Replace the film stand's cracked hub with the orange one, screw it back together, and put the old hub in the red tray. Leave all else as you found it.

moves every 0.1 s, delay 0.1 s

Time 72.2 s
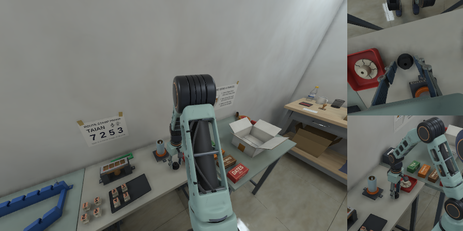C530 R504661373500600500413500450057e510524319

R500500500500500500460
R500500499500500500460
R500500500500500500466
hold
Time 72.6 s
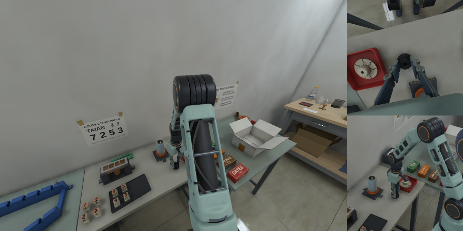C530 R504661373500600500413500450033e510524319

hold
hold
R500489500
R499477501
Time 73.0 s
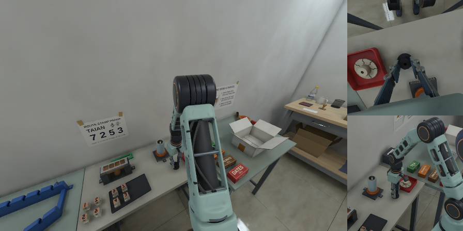C530 R504661373500600500413500450032e510524319

R497464503
R494455506
R490452510
R486455514
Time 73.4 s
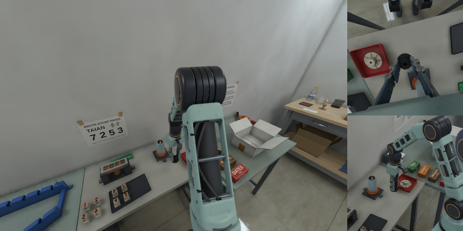C530 R501641376500600500413500450032e511517309

R481459519
R476463523
R473469527
R470477530500500501500
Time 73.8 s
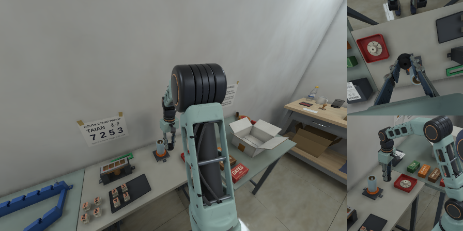C530 R493626384500600500413500450032e510517308

R468486532
R469495530
R477506522
R486514514
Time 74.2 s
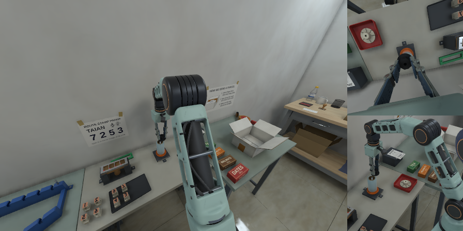C530 R480621398500600499413500450032e504524318

R494513507
R498509502
hold
hold
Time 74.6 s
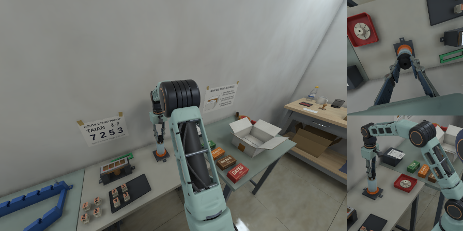C530 R478626400500600500413500450032e502528322

R500500500
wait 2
R501502500
R501504500
R500506500
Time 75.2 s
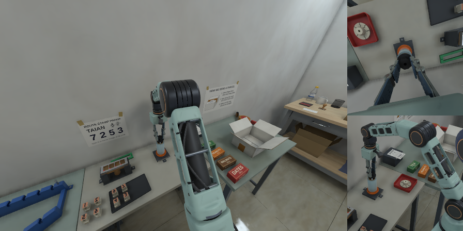C530 R478626400499600500413500450032e502528322

R500505500
R500503499
hold
R500500500
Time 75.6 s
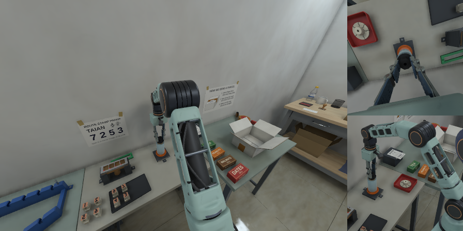C530 R478629400499600500413500450032e502528322

hold
hold
R500502500
R500504500
R500505500
